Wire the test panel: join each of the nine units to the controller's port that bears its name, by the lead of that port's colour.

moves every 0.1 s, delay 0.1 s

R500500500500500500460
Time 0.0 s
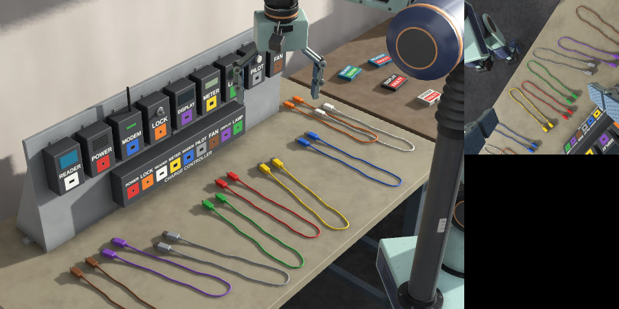C536 R524695568501600500401501487138e605644543

R498503503501499500460
R495508509501498501460
R493518515503497502460
R492529521505495502460
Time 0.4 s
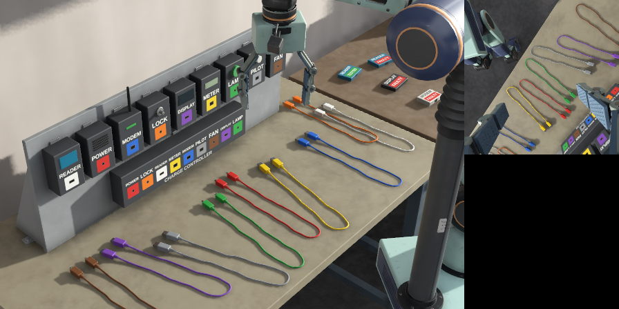C536 R522700572499600502401500484098e605645543

R492536524507493503460
R491539526507492504460
R491540528508492504463
R491541529508492504500
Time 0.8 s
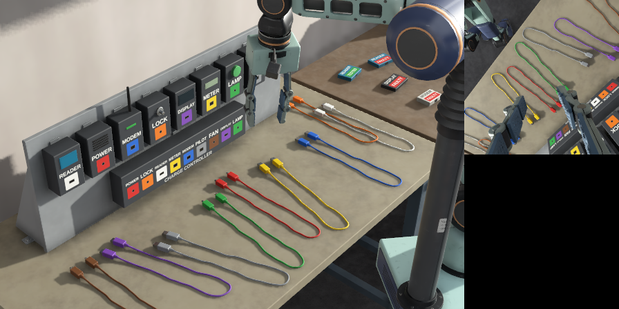C536 R518717583494599512404497473040e605645544

R491540527508491504500
R491540527508491504500
R490541528508492504500
R490542528508492504500
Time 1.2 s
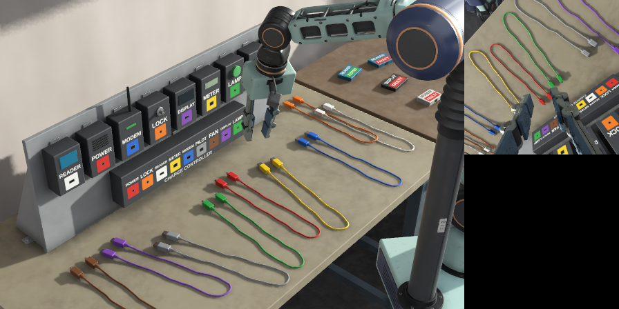C536 R513737597485596522409496459032e602646547

R490541527508492504500
R491540527507492504500
R491541528507492504500
R491542529508491504500
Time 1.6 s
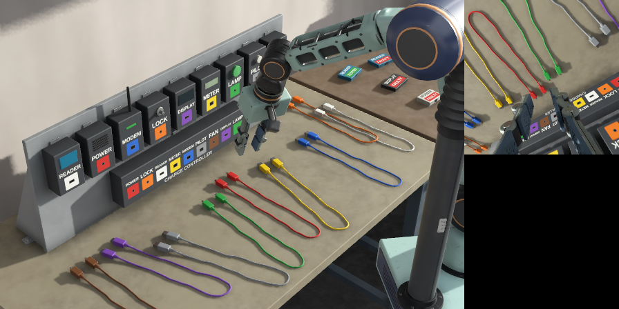C536 R509755609477593530415496447032e596648553

R490540527508491505500
R490540527508492505500
R490540527508492504500
R490542527508491504500
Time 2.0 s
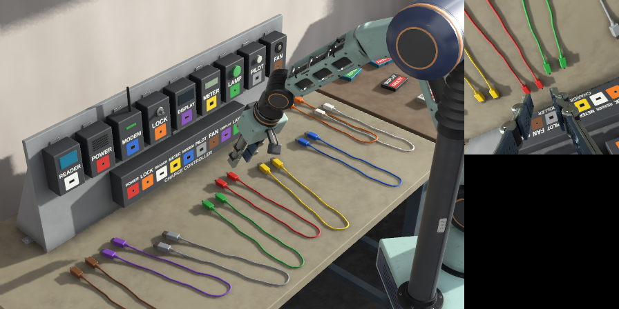C536 R505771619468588536422497438032e586654560

R489540527507492504500
R487536526506494503500
R487527520505495502500
R489519514503497502500
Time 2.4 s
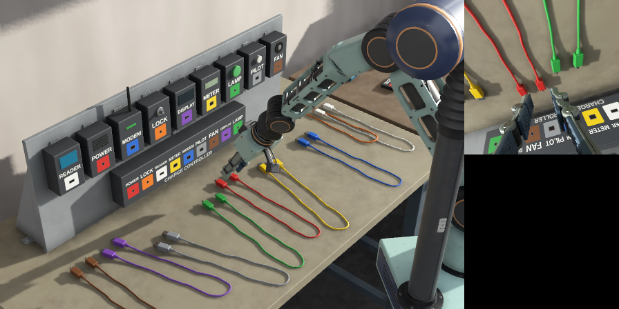C536 R499788630460583540429500429032e573663565

R493509509502499502500
hold
R499500500
hold
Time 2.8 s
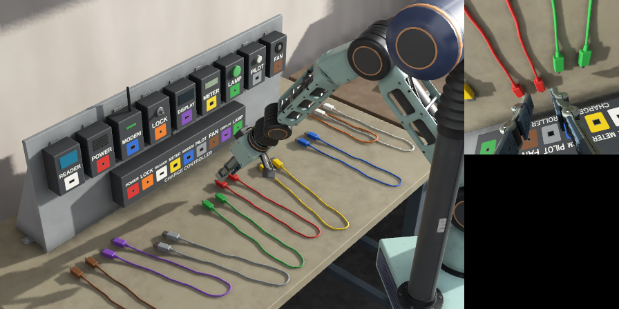C536 R498789632459582540430500429032e570665565

hold
R498504502500499499500
R497510505500498499500
R496514507500498500500
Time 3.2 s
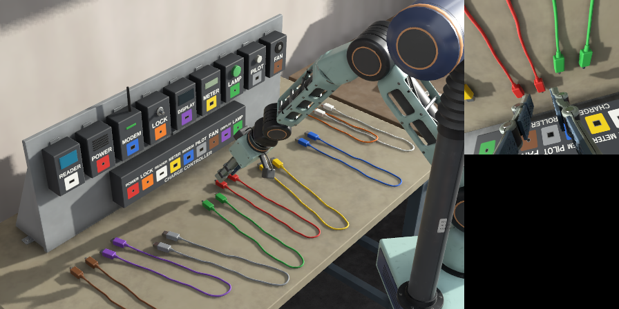C536 R497791633459582540430500428032e569667567

R495516506500498500500
R496515505
R497513504
R499509501
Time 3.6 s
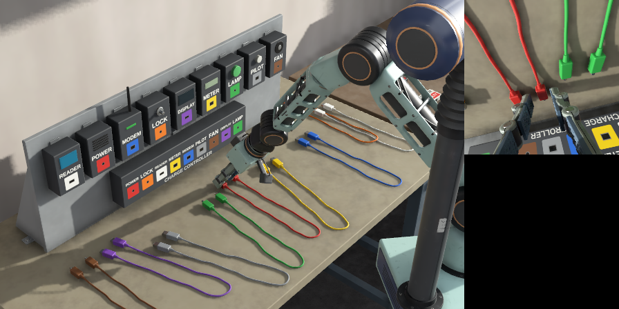C536 R496798635459582539432500427032e565672570

hold
R500500500
hold
R500500500500500500468
hold
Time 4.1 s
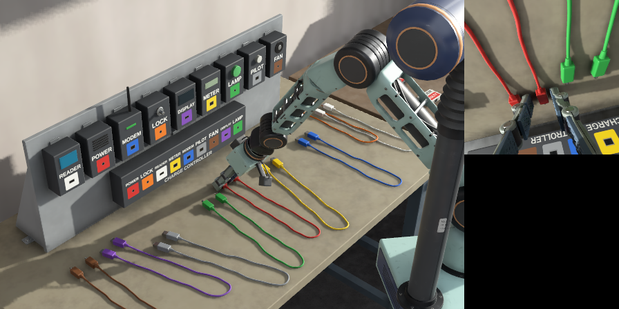C536 R495799635459582539432500427030e565672569

hold
hold
hold
hold
